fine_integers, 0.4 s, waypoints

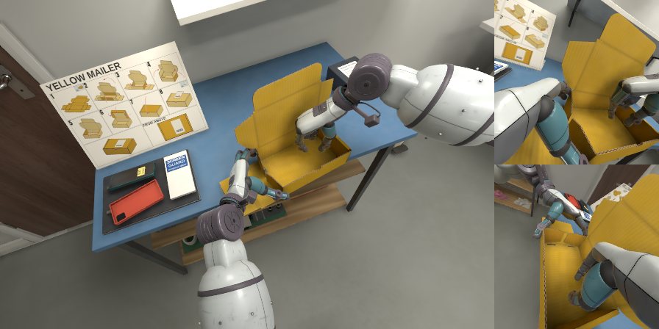R 747 -60 831, -5 -6 -100, 45 89 -8, 15, tips 21 34 153, 23 83 155, 8 55 89. L 726 90 817, 14 -81 -57, -99 -14 -4, 119, tips 22 30 142, 30 -146 143, 6 -147 143. Base. Camera 377 206 1426, 55 -8 -83, -33 -94 -12
74652,-5969,83079,-7182,-30168,1127,1465,2146,3396,15315,2277,8270,15491,829,5531,8905,72592,9030,81682,17671,-15760,9611,11900,2154,3041,14192,3011,-14578,14274,580,-14676,14334,0,0,0

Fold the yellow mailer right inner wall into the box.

74652,-5969,80079,-7860,-30069,1073,1519,2164,3406,15323,2259,8258,15490,871,5422,9276,72577,9041,81581,17667,-15751,9609,11900,2160,3037,14194,3012,-14572,14275,580,-14678,14329,-11,20,0
